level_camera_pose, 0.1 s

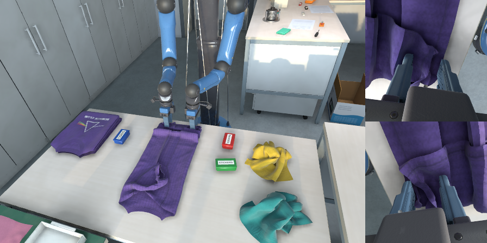R -156 879 1087, -3 100 -7, -32 -8 -95, 37. L -8 882 1051, -2 100 -7, 32 7 95, 37. Base. Camera 1713, -5 63 78, 100 8 0
R461720522497600493468492405037 L498721513498600493532507595037 B500500500

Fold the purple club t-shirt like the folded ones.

R461722522497600493468492406037 L498722513498600493532507595037
